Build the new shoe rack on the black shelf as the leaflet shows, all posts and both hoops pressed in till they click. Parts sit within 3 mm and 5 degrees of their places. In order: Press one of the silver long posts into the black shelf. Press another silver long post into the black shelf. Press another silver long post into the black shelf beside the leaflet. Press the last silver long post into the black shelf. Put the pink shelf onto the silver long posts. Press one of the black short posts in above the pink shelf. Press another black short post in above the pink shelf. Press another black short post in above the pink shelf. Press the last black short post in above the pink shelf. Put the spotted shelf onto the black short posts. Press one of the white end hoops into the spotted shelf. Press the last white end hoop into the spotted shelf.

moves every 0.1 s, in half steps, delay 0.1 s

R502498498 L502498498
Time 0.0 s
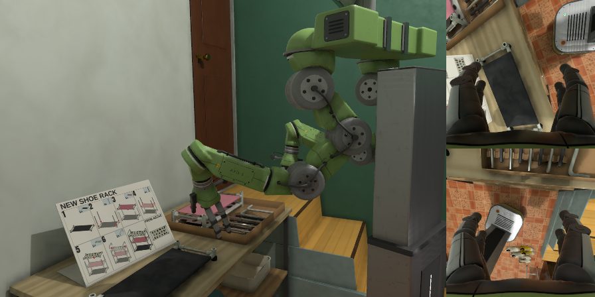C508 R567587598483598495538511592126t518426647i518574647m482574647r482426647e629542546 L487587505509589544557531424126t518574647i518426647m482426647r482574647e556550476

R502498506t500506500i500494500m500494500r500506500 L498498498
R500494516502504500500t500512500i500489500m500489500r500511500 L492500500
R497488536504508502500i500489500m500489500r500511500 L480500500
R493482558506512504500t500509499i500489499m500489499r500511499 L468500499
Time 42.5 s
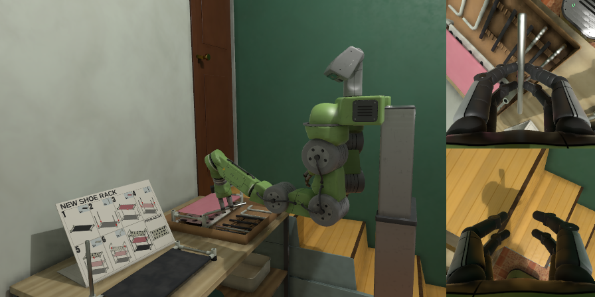C508 R631614722501583556600500498040t518472647i518528647m482528647r482472647e629595617 L500608598514589542520539410007t518512646i518489646m482489646r482512646e549577527

L449494469520468488500
L449492467520468490500
L449490463520468490500
L449492461518468490500
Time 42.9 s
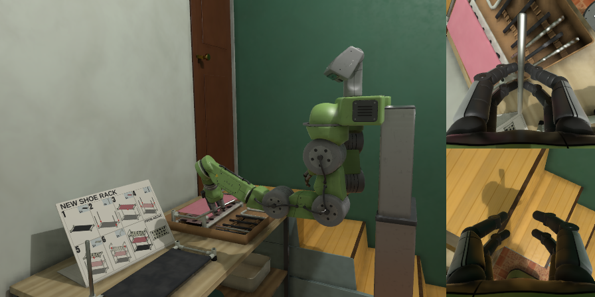C508 R631614722501583556600500498040t518472647i518528647m482528647r482472647e629595617 L489606593510581557544548424007t518512646i518489646m482489646r482512646e547579521

L449490459520468490500
L447488455520468490500
L447490451520468490500
L447490449520468492500
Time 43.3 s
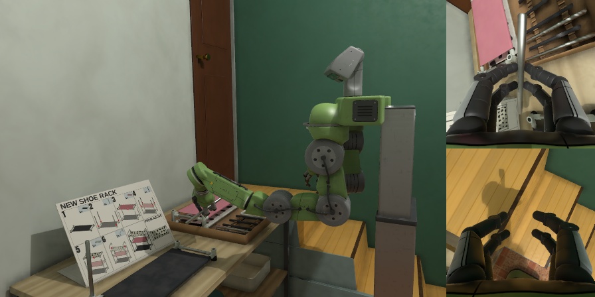C508 R631614722501583556600500498040t518472647i518528647m482528647r482472647e629595617 L477604584501572569563553444007t518512646i518489646m482489646r482512646e546581515

L449488449520468492500
L449486445520468492500
L451488441522468492500
L451488435522468494500
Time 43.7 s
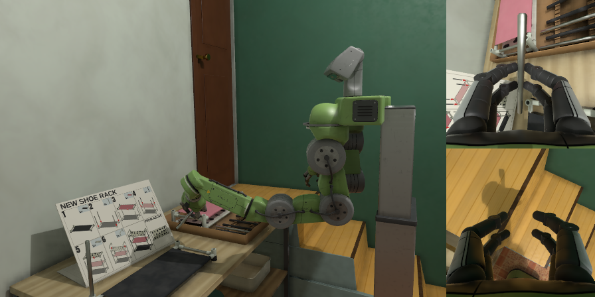C508 R631614722501583556600500498040t518472647i518528647m482528647r482472647e629595617 L466601574488562578577555468007t518512646i518489646m482489646r482512646e545583510

L453488433522468494500
L455488431522468494500
L455488427522468494500
L457486423522468494500
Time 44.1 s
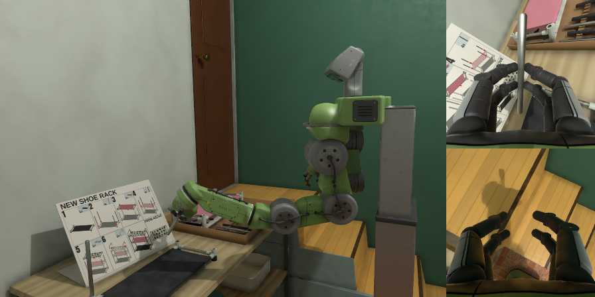C508 R631614722501583556600500498040t518472647i518528647m482528647r482472647e629595617 L455599560472550582584554496007t518512646i518489646m482489646r482512646e547586504

L459488419522468494500
L461490417522468494500
L465488415522468496500
L468490411522468496500
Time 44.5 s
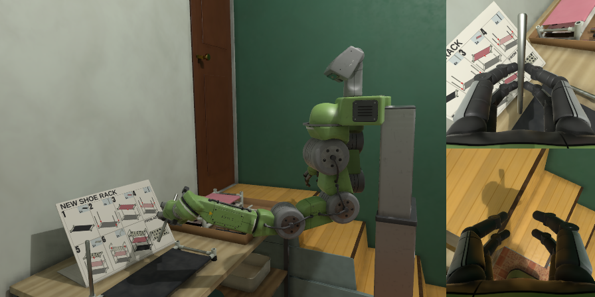C508 R631614722501583556600500498040t518472647i518528647m482528647r482472647e629595617 L446596543456538581584549523007t518512646i518489646m482489646r482512646e548587499

L472490407522468498500
L474490406522468498500
L478492402522468498500
L482492400524468498500
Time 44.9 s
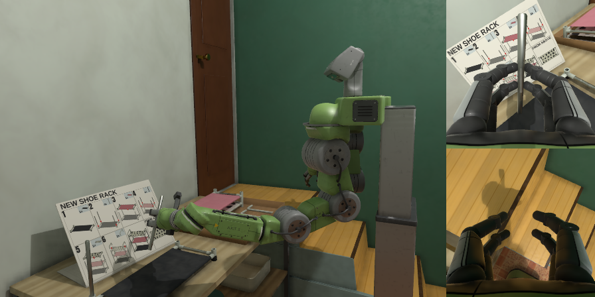C508 R631614722501583556600500498040t518472647i518528647m482528647r482472647e629595617 L439594524438526574577541549007t518512646i518489646m482489646r482512646e551589495

L484494398524468498500
L488494396524468498500
L494498394522468498500
L498500392522468500500
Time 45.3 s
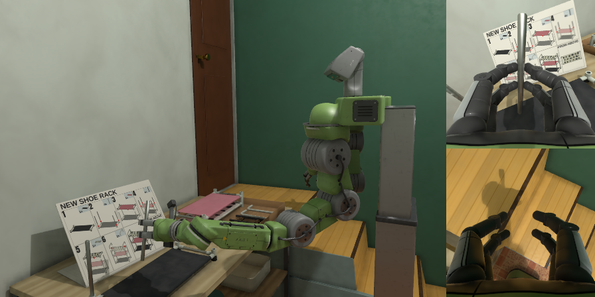C508 R631614722501583556600500498040t518472647i518528647m482528647r482472647e629595617 L435592502423516562564529571007t518512646i518489646m482489646r482512646e553591492

L502500392522468500500
L506504392524468500500
L512508392524468500500
L516510394522468502500
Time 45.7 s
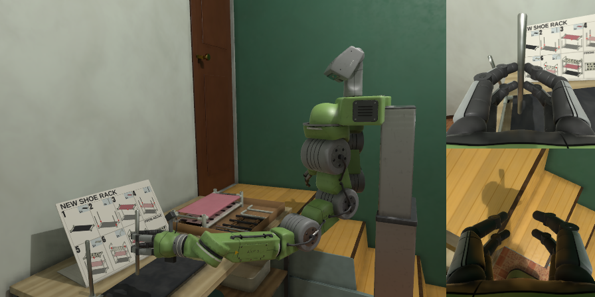C508 R631614722501583556600500498040t518472647i518528647m482528647r482472647e629595617 L435593478411507545546516588007t518512646i518489646m482489646r482512646e556593489

L516512398520470502500
L513518414518476500500
L511518434514482500500
L509518462508488500500
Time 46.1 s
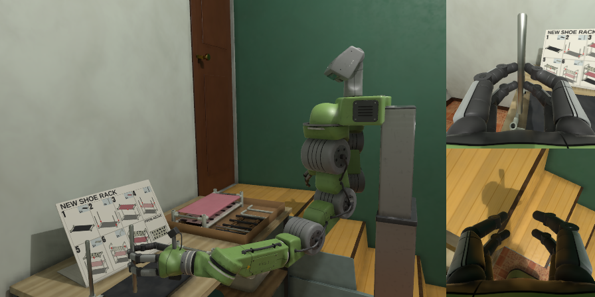C508 R631614722501583556600500498040t518472647i518528647m482528647r482472647e629595617 L437596458404502529529503596007t518512646i518489646m482489646r482512646e559595487

L504512482
L502506496502498500500
L502500498
L502498500500498500500
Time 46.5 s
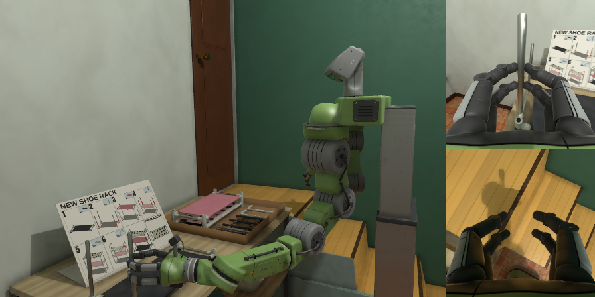C508 R631614722501583556600500498040t518472647i518528647m482528647r482472647e629595617 L438598455403501525525500597007t518512646i518489646m482489646r482512646e559596486

hold
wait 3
L502500500m500511495r500487494
hold
hold
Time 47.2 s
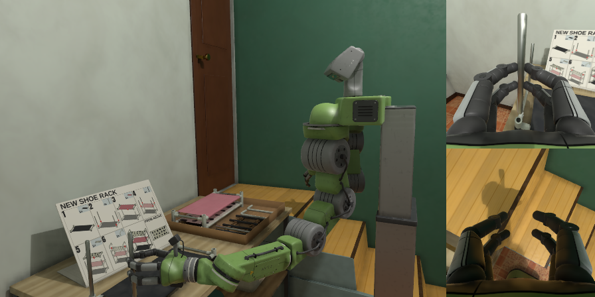C508 R631614722501583556600500498040t518472647i518528647m482528647r482472647e629595617 L438598455403501524524500597007t518512646i518489646m482489646r482512646e560596487

hold
L502506498
L502516496
L502524494
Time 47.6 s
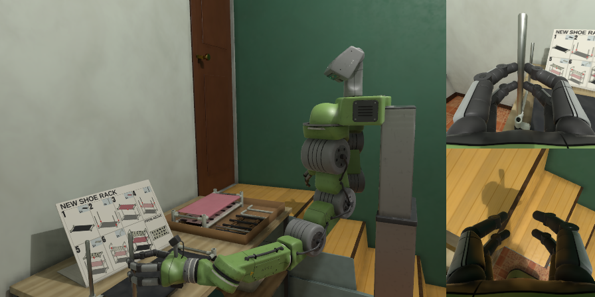C508 R631614722501583556600500498040t518472647i518528647m482528647r482472647e629595617 L438599455403501524524500597007t518512646i518489646m482489646r482511646e560597487

L500526494502500500500
L500524496
L502518498
L502514500
